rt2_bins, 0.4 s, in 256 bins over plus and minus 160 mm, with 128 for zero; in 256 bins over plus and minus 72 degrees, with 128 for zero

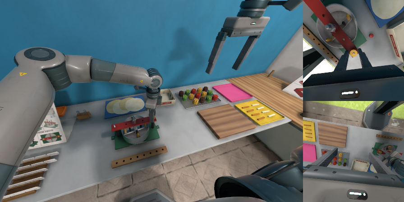R 442 -428 418, 0 0 -100, 0 100 0, 128. L 507 -141 123, 0 0 -100, 87 -49 0, 40. Base. Camera 135 -26 598, 72 -21 -67, -28 -96 0

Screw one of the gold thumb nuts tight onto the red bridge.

0 128 128 128 128 128 128 0 128 128 127 128 128 128 255 128 128 128
